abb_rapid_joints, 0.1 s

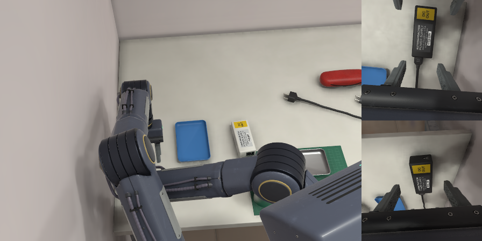R joints -61 65 3 71 -41 59 87, 394 257 88, 41 -2 -91, 5 100 0, 85. L joints -3 43 -7 74 -17 79 2, 509 252 86, -28 2 -96, 6 100 0, 60. Torso joints 457. Camera -176 220 1165, 59 -6 -80, -16 -99 -4
T_ROB_R: MoveAbsJ [-60.8,64.7,3.0,71.2,-40.6,58.7,87.1], vmax, fine, tool0;
T_ROB_R: g_MoveTo 85.0;
T_ROB_L: MoveAbsJ [-2.8,43.4,-6.8,74.0,-16.7,79.3,2.5], vmax, fine, tool0;
T_ROB_L: g_MoveTo 60.0;
Set_torso [457.0];

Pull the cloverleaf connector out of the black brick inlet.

T_ROB_R: MoveAbsJ [-60.7,65.6,2.6,71.6,-40.8,57.6,87.7], vmax, fine, tool0;
T_ROB_R: g_MoveTo 68.0;
T_ROB_L: MoveAbsJ [-2.9,44.0,-6.9,75.2,-16.8,77.1,3.1], vmax, fine, tool0;
T_ROB_L: g_MoveTo 39.0;
